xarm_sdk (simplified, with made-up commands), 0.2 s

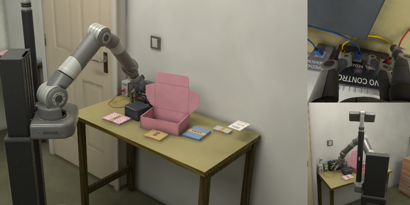R 543 544 68, 37 33 -87, -77 63 -9, 12, tips 0 -20 176, 30 95 176, 0 15 178, -30 96 175. Camera 407 -1860 987, 7 93 -37, 100 -7 2
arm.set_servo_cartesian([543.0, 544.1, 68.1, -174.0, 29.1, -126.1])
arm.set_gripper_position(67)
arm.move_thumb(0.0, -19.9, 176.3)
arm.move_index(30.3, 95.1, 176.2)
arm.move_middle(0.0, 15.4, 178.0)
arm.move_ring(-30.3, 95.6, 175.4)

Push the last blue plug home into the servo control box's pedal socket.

arm.set_servo_cartesian([550.5, 551.5, 66.3, -174.5, 29.3, -124.9])
arm.set_gripper_position(3)
arm.move_thumb(0.0, 2.1, 166.3)
arm.move_index(30.3, 96.7, 175.4)
arm.move_middle(0.0, -15.5, 162.0)
arm.move_ring(-30.3, 96.8, 175.9)
